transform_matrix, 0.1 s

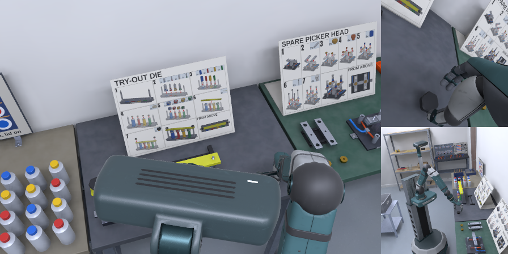R 542 151 59, 0 -1 -100, 96 28 0, 52, tips 15 13 124, 21 80 126, 4 80 125. Base. Camera -201 78 1166, 56 30 -77, 46 -89 -1
matrix: -0.277 0.961 0.001 0.542 0.961 0.277 -0.005 0.151 -0.005 0.000 -1.000 0.059; gripper: 0.052; thumb: 0.015 0.013 0.124; index: 0.021 0.080 0.126; middle: 0.004 0.080 0.125
base: 0.000 0.000 0.000

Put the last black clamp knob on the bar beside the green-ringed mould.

matrix: -0.278 0.961 0.001 0.542 0.961 0.278 -0.003 0.150 -0.003 0.000 -1.000 0.056
